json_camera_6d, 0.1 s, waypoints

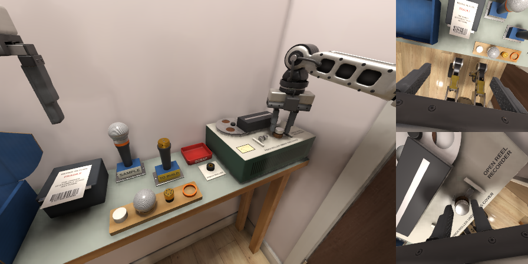R 268 -13 498, 0 87 50, 96 14 -25, 34. L -255 -14 191, 0 87 50, 92 -20 34, 110. Base. Camera 1133, 0 -87 -50
{"right": {"position": [0.268, -0.013, 0.498], "rotation": [0.290, -0.478, 0.829, 0.957, 0.143, -0.252], "gripper": 0.034}, "left": {"position": [-0.255, -0.014, 0.191], "rotation": [-0.391, -0.460, 0.797, 0.920, -0.196, 0.339], "gripper": 0.110}, "base": [0.000, 0.000, 0.000]}

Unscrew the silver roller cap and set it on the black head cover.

{"right": {"position": [0.268, -0.012, 0.498], "rotation": [0.857, -0.257, 0.446, 0.515, 0.427, -0.743], "gripper": 0.034}, "left": {"position": [-0.255, -0.014, 0.191], "rotation": [-0.391, -0.460, 0.797, 0.920, -0.196, 0.339], "gripper": 0.110}, "base": [0.000, 0.000, 0.000]}
